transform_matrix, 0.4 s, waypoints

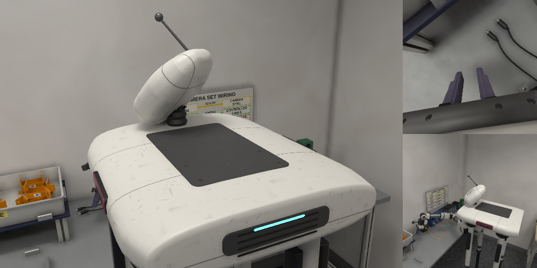R 781 165 97, 15 33 -93, 92 -39 1, 26. Base. Camera -637 278 838, 87 -37 -32, -40 -92 -3
matrix: 0.358 0.921 0.151 0.781 0.859 -0.388 0.334 0.165 0.366 0.011 -0.930 0.097; gripper: 0.026
base: 0.000 0.000 0.000

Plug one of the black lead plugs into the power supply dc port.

matrix: 0.078 0.994 0.073 0.819 0.942 -0.098 0.320 0.187 0.326 0.044 -0.945 0.091
